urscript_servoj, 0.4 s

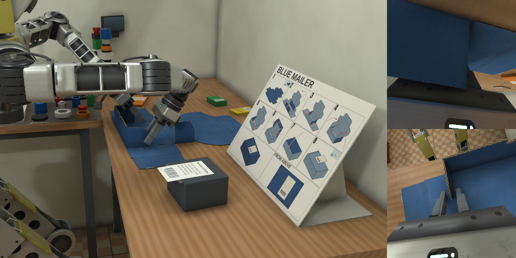R joints 90 16 -107 67 -53 92 -122, 416 -60 31, -56 11 -82, 20 98 0, 23. L joints 101 47 -123 122 -140 56 -93, 477 162 25, 60 -10 -79, 16 99 0, 53. Torso joints 311. Base. Camera -49 -1215 527, 44 82 -35, 88 -47 2
servoj([1.5685, 0.2770, -1.8710, 1.1725, -0.9213, 1.6086, -2.1306]) # right
rq_move(202) # right
servoj([1.7559, 0.8157, -2.1448, 2.1270, -2.4397, 0.9688, -1.6155]) # left
rq_move(133) # left
set_torso([0.311])
set_base([0.000, 0.000, 0.0000])

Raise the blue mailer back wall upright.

servoj([1.5919, 0.2827, -1.8702, 1.2040, -0.9486, 1.5840, -2.1147]) # right
rq_move(166) # right
servoj([1.7455, 0.8137, -2.1479, 2.1205, -2.4556, 0.9657, -1.6083]) # left
set_base([0.000, 0.000, -0.0001])
